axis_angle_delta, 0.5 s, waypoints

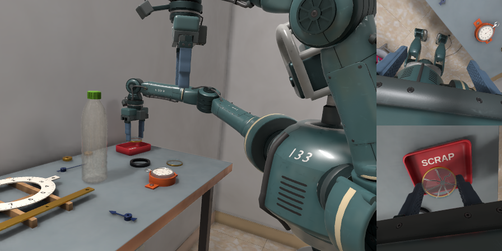R 496 -570 67, -1 -1 -100, -65 -76 1, 59. L 350 -44 317, 0 0 -100, 0 -100 0, 110. Base. Camera 391 535 330, -10 -98 -18, -99 9 6

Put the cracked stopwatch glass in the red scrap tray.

right position: 0.3 -0.5 -1.1; rotation: -0.79 -0.57 -0.23 0.4; gripper: 5.6
left position: 0.0 0.0 0.0
base: 0.0 0.0 0.0
